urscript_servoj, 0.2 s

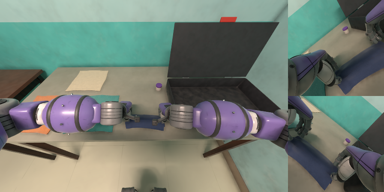R joints 81 47 -87 131 23 -83 82, 414 -96 51, -2 0 -100, 100 7 -2, 24, tips 15 27 124, 21 66 126, 4 66 125, -12 66 122. L joints 88 44 -94 128 25 -81 87, 424 83 50, -3 0 -100, -100 6 3, 24, tips 15 -27 124, 21 -66 126, 4 -67 125, -13 -67 122. Torso joints 438. Base. Head 0 49. Camera 162 0 518, 66 0 -75, 0 -100 0
servoj([1.4097, 0.8160, -1.5115, 2.2781, 0.3958, -1.4467, 1.4324]) # right
rq_move(192) # right
set_thumb([0.015, 0.027, 0.124]) # right
set_index([0.021, 0.066, 0.126]) # right
set_middle([0.004, 0.066, 0.125]) # right
set_ring([-0.012, 0.066, 0.122]) # right
servoj([1.5417, 0.7649, -1.6373, 2.2302, 0.4394, -1.4160, 1.5176]) # left
rq_move(191) # left
set_thumb([0.015, -0.027, 0.124]) # left
set_index([0.021, -0.066, 0.126]) # left
set_middle([0.004, -0.067, 0.125]) # left
set_ring([-0.013, -0.067, 0.122]) # left
set_torso([0.438])
set_base([0.000, 0.000, 0.0000])
set_head([0.0012, 0.8517])

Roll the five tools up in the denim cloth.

servoj([1.3767, 0.8059, -1.5228, 2.2458, 0.3504, -1.4268, 1.4503]) # right
set_index([0.020, 0.067, 0.126]) # right
set_middle([0.004, 0.067, 0.125]) # right
servoj([1.5100, 0.7532, -1.6479, 2.2006, 0.3960, -1.4056, 1.5343]) # left
set_index([0.021, -0.067, 0.126]) # left
